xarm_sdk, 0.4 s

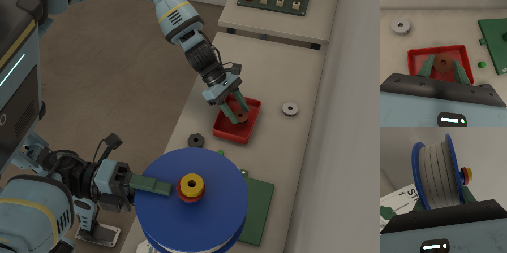R 537 -104 346, 100 6 0, 0 -1 100, 62. L 567 344 47, 65 -27 -71, -38 -92 1, 46. Base. Camera 717 -392 1020, -23 54 -81, 95 32 -5
right.set_servo_cartesian([536.8, -104.0, 345.6, 89.9, -0.4, 93.4])
right.set_gripper_position(478)
left.set_servo_cartesian([566.5, 343.8, 46.7, 179.3, -44.5, -22.0])
left.set_gripper_position(356)
base.move(0.0, 0.0, 0.0)

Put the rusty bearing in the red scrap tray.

right.set_servo_cartesian([536.1, -103.9, 348.7, 88.7, -0.4, 93.4])
right.set_gripper_position(169)
left.set_servo_cartesian([565.9, 344.6, 22.7, 179.5, -44.6, -22.0])
left.set_gripper_position(282)
base.move(0.1, 0.2, 0.0)
